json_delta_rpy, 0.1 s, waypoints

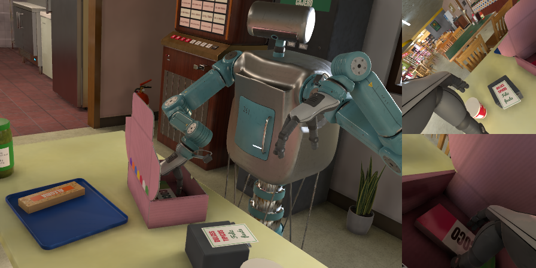R 484 18 37, 0 0 -100, 99 -16 0, 73, tips 15 3 125, 21 90 126, 4 91 125. L 369 431 346, 0 0 -100, -100 0 0, 96, tips 15 12 123, 21 -106 124, 4 -106 125. Base. Camera 1044 1033 667, -52 -78 -34, -85 52 10

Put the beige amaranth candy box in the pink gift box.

{"right": {"position": {"x": 0.2, "y": -4.2, "z": 54.4}, "rotation": {"roll": 0.3, "pitch": -0.1, "yaw": 0.1}, "grip": 0.77, "thumb": {"thumb_x": 0.2, "thumb_y": -0.2, "thumb_z": 0.0}, "index": {"index_x": -0.1, "index_y": 0.2, "index_z": 0.0}, "middle": {"middle_x": 0.0, "middle_y": 0.2, "middle_z": 0.0}}, "left": {"position": {"x": 0.2, "y": 0.3, "z": 0.0}, "rotation": {"roll": 0.1, "pitch": -0.2, "yaw": 0.0}}, "base": {"forward": 0.1, "left": 0.3, "turn_left": 0.0}}
